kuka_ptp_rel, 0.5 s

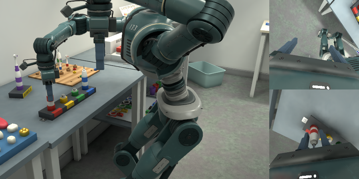R joints 91 5 -96 79 -88 85 58, 459 48 887, 0 0 -100, 29 -96 0, 36. L joints 31 122 5 126 136 -102 33, 233 345 1138, 0 0 -100, 0 -100 0, 110. Torso joints 345. Base. Camera 199 1117 1381, -7 -91 -40, -100 8 1

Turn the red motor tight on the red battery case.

R: PTP_REL {A1 -0.46, A2 -0.06, A3 0.65, A4 -0.03, A5 -0.62, A6 0.57, A7 -63.57}
